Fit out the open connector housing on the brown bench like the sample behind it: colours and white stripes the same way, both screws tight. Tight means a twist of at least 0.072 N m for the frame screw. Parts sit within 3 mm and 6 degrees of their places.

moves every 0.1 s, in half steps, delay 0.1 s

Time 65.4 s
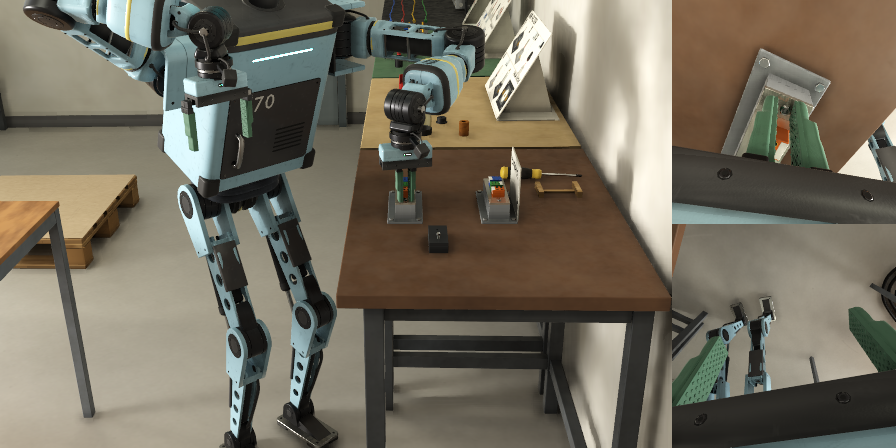C524 R440627633500600501422500437110e366558650 L533680687501600500402501478013e574610750

L500500500500382500500
L500500500500382500500
L500502500500384500500e500506502
L502498500498384498500
L500500500500382498500
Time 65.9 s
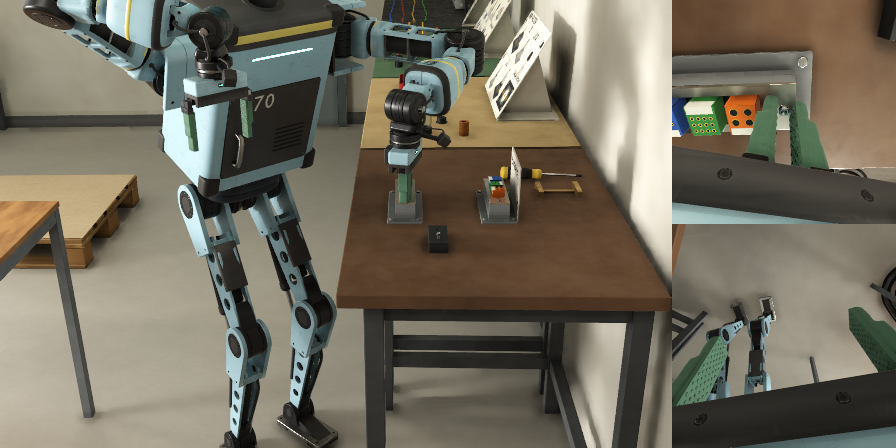C524 R440627633500600501422500437110e366558650 L533680687500600500475500403013e574612751

L498502500500382500500e500508500
L500500500498390500500
L500500500498432500500
L500500500500474500500
hold
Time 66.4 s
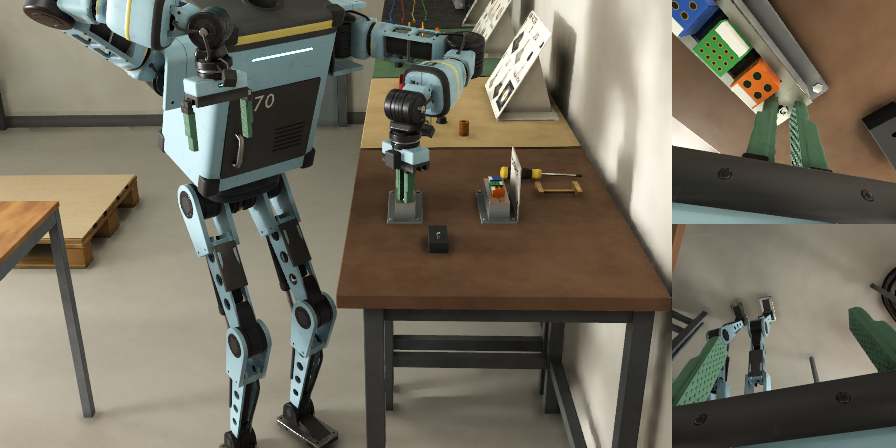C524 R440627633500600501422500437110e366558650 L533680687500600499557500418013e574614751

hold
L500500500500550500487e500492498
L500500500500598500500
L500500500500616500500
L500498500500618500500e500490498
